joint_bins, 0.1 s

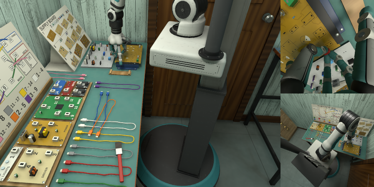R joints 18 39 122 -1 19 -33, 464 -135 840, 1 -1 -100, 97 26 0, 5, tips 0 -10 145, 100 -32 140, 6 8 146, -6 9 145, -100 -32 140. Torso joints 742. Base. Camera -31 914 1461, 24 -74 -62, -95 -32 1

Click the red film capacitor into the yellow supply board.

128 128 129 128 127 128 3 128 128 128 128 128 128 128 128 128 128 128 128 128 128 128 128 128 128 128
